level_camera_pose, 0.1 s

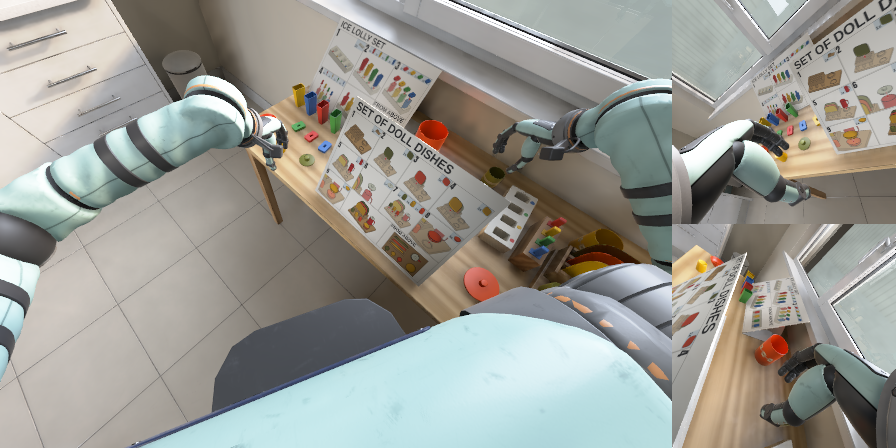R 370 377 357, 0 100 0, -15 0 99, 41, tips 13 12 104, 18 66 105, 3 67 105. L -112 404 377, 5 100 1, -24 2 -97, 50, tips 13 -8 105, 18 -71 106, 3 -71 105. Base. Camera 650, 3 89 46, 100 -4 0
R593594339500600500485500599041t500500500i500500500m500500500 L472601344505600501476502403050t500500500i500500500m500500500 B500500500

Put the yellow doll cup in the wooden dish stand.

Lt500501500 B558529478
